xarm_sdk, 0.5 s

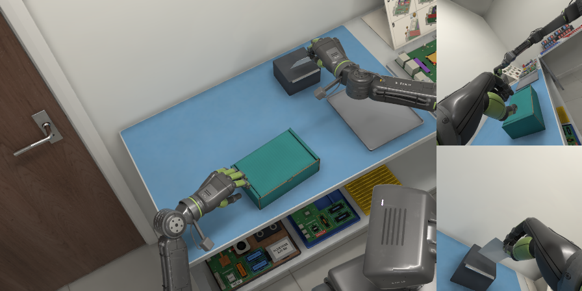R 726 -158 1057, 68 4 -73, 73 4 68, 0, tips 16 42 124, 21 53 125, 5 52 125, -13 48 121, -28 51 110. L 423 209 1022, 20 -61 -77, -24 73 -64, 21, tips 15 -29 124, 21 -65 125, 4 -64 125, -12 -65 122, -27 -67 109. Base. Camera -217 365 2231, 55 -11 -83, -38 -92 -13
right.set_servo_cartesian([726.1, -158.5, 1056.7, 137.2, 0.3, 93.2])
right.set_gripper_position(0)
right.move_thumb(15.6, 41.5, 123.6)
right.move_index(21.2, 52.7, 124.9)
right.move_middle(4.7, 52.3, 124.9)
right.move_ring(-12.8, 48.0, 120.7)
right.move_little(-28.1, 51.0, 109.6)
left.set_servo_cartesian([423.0, 208.5, 1021.9, -140.1, -0.1, -162.2])
left.set_gripper_position(185)
left.move_thumb(15.0, -28.9, 124.2)
left.move_index(21.0, -65.0, 125.4)
left.move_middle(4.2, -64.4, 125.0)
left.move_ring(-12.3, -65.4, 121.7)
left.move_little(-27.4, -67.1, 109.4)
base.move(0.0, 0.0, 0.0)

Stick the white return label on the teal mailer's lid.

right.set_servo_cartesian([726.3, -159.9, 1056.5, 137.3, 0.3, 93.3])
right.move_thumb(16.2, 50.5, 120.4)
right.move_index(20.3, 46.3, 122.4)
right.move_middle(4.9, 48.0, 122.8)
right.move_ring(-12.9, 48.1, 120.7)
right.move_little(-28.0, 51.0, 109.6)
left.set_servo_cartesian([423.1, 208.6, 1022.1, -140.1, -0.1, -162.2])
left.set_gripper_position(183)
left.move_thumb(15.0, -28.4, 124.8)
left.move_index(21.0, -65.1, 125.4)
left.move_middle(4.2, -64.2, 125.0)
left.move_ring(-12.4, -65.6, 121.7)
left.move_little(-27.3, -66.9, 109.4)
base.move(0.0, 0.2, 0.0)
